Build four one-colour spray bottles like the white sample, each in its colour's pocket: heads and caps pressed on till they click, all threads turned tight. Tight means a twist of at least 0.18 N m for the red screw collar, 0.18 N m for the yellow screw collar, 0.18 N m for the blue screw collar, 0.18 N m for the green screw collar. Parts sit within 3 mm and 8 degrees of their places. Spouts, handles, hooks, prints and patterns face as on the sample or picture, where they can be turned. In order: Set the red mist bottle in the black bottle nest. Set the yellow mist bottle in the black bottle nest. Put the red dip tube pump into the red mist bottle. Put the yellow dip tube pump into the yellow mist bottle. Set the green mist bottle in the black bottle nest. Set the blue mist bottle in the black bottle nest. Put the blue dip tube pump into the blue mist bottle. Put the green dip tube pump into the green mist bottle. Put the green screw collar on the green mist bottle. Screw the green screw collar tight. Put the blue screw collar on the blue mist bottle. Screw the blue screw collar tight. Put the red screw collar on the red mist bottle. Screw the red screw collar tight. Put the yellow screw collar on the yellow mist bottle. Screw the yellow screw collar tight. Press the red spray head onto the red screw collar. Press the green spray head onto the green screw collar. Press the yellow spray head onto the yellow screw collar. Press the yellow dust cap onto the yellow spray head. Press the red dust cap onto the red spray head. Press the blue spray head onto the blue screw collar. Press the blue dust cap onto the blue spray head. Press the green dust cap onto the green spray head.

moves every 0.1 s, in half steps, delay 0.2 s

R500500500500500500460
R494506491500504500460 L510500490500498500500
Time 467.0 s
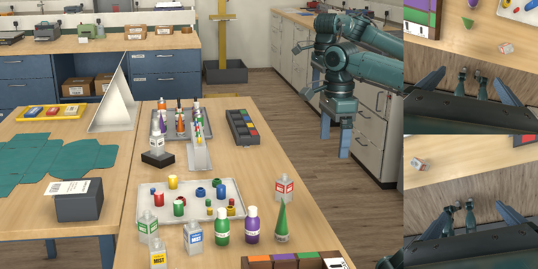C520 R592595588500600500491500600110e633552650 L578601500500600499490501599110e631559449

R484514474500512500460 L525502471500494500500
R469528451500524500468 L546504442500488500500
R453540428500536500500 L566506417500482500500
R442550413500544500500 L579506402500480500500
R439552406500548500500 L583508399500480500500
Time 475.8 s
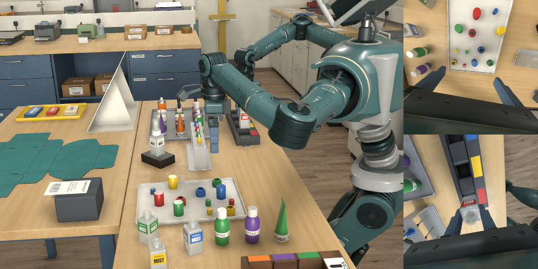C520 R538633652500600501600500507037e595557696 L507612535500600500502500600110e548578476

hold
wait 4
R498510503
R497524505
R498536503
R497538500
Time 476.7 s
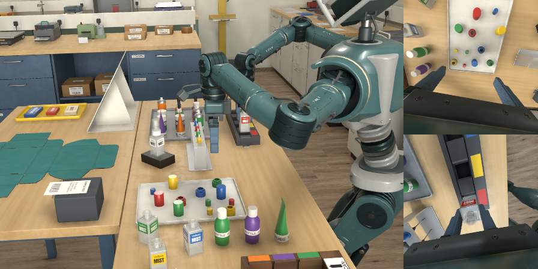C520 R538635652500600501600500507037e595559696 L507612535500600500502500600110e548578476

R500536500500502500500
R500526500
hold
R500504500
hold
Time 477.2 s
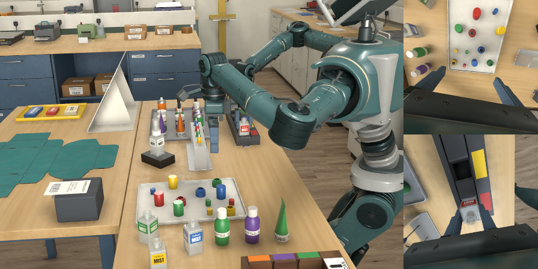C520 R537644653500600500600500506037e593564696 L507612535500600500502500600110e548578476

hold
R500502500500500500515 L491504481500490500460
R500498500 L481508457500480500460
R500478500 L469514427500466500460
R502448501 L459520405500454500468
R507420505 L452522391500448500500
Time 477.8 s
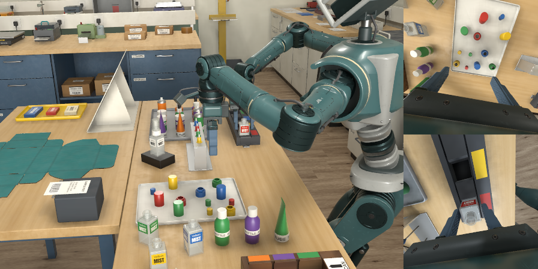C520 R537644653500600500600500506052e593564696 L505613529500600500493500600092e550579475

R518408515 L452524388500446500500
R548424539e562456534 L451524385500444500500e523508492
R582452565e592468553 L451524385499444502500e512508496
R597470578e611484561 L451522389499446502500e501504496
R602476581e622496556 L450522387499446502500e490498503
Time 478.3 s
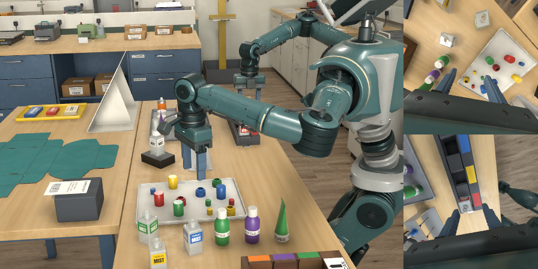C520 R544625658500600501600500506052e601555700 L493619500501600501447500585064e559581470

R602476581 L450522387499446502500e480496508
R603476580 L450524387499446502500
R602478581 L450524391499446502500
R602478581 L454528399498450499500
R602478581 L466536430498466499500
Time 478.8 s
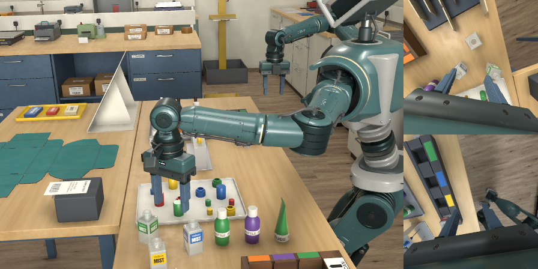C520 R571618679499600500600501506052e633554714 L481626470500600501413500550064e556580472

R602478581 L481540465499482502500
R602476584 L492526487
R603476583 L497510498
R602478581
R595484577501498498500 L499500502
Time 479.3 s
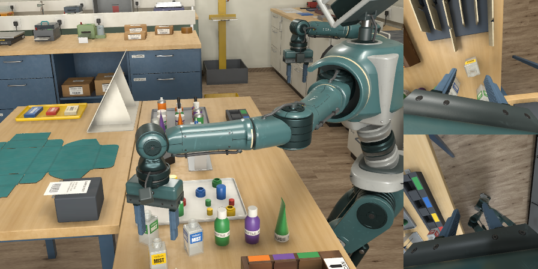C520 R600611703499600500600501506052e673570713 L475633457500600501404500530064e548579476

R570504557
R540524533501500498500
R517522517
R505510506
hold
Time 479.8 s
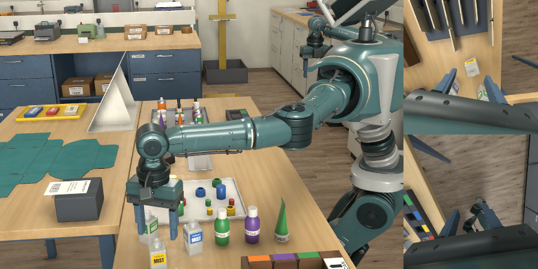C520 R615613715500600500600500507052e686580708 L475633457500600500405500530064e548579476

hold
L499504502500482500500
L496508502500460500500
L494516501500438500500
L494526501500426500500
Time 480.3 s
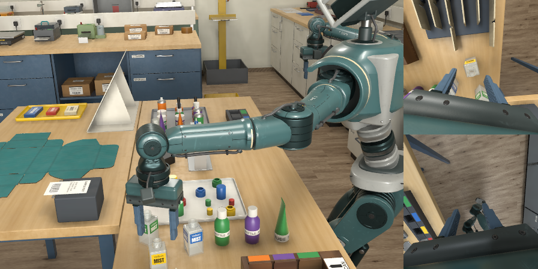C520 R615613715500600500600500507052e687580707 L475634458500600500402500521064e548579476

L496542502500446500500
L500554500501476498500
L500550500
L500538500
L500520500
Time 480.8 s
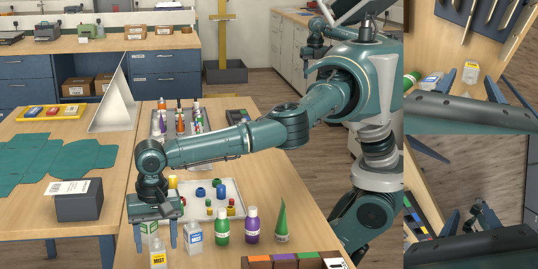C520 R615613715500600500600500507052e687580707 L474643458501600501402501480064e546579477

hold
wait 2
L500498500500500500460
L500500500500500500460
L500500500500500500460
L500500500500500500460
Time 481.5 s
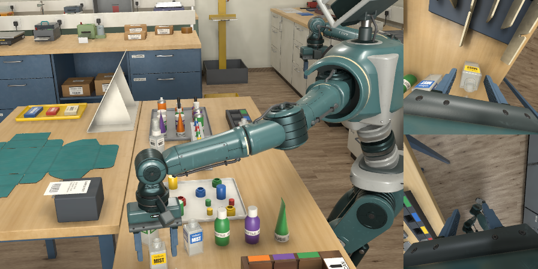C520 R615613715500600500600500507052e687580707 L474647458500600501402501480055e545579478

L500500500500500500460
hold
hold
hold
L500486500
L502464501
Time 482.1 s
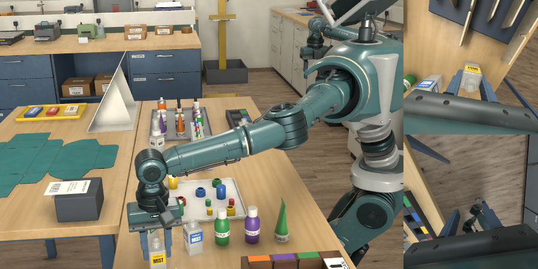C520 R615613715500600500600500507052e687580707 L474647458500600501402500480038e545579478

L504438512
L508416527
L516414553
Re500498500 L526432584500502500500e533508481
L532458608
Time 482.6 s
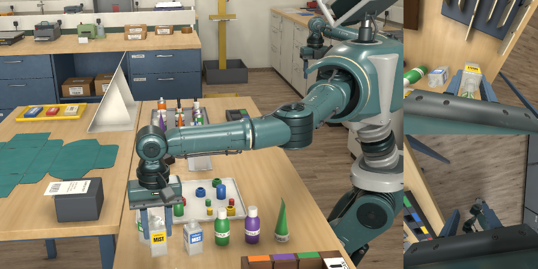C520 R615613715500600500600500507052e687580707 L475633462500600501402500480038e548578476

L535480620500502500500
L537494624
L539498628501502498500
L538498627501502498500
L539498628501504498500
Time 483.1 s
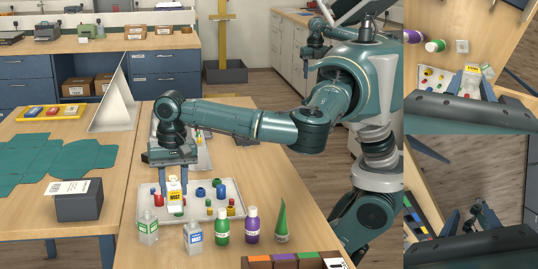C520 R615613715500600500600500507052e687580707 L483625491499600500402499481038e555580472

L538498627
L538498627
L538498627501502498500
L538498627
L538498627501502498500
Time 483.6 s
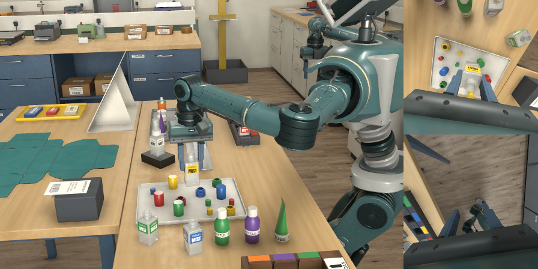C520 R615613715500600500600500507052e687580707 L493623527499600499401499484038e548578476

Re499500502 L539496625503502500500e435484550
L536496623503502500500e435480557
L536496623501502498500e431476571
L539498622501502498500
L537494624
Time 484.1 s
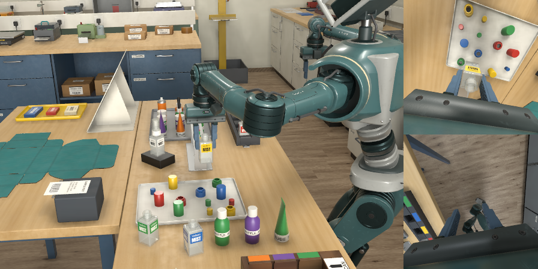C520 R615613715500600500600500507052e687580707 L502622556500600500401500485038e534575486

L537496624501502498500
L537496624500504500500
L537496624e454480617
L537494624e465480620
L537494624503502500500e475484622
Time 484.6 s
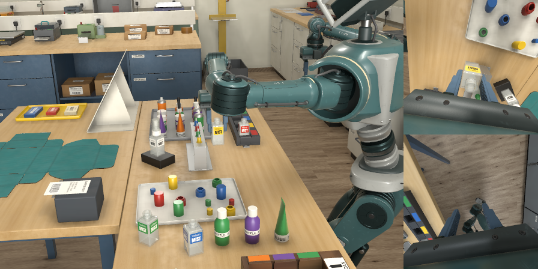C520 R615613715500600500600500507052e687580707 L511621589500600499401500488038e517571512

L536496623
L536496623501502498500
L537496624
L537496624502502501500
L536496623502504501500
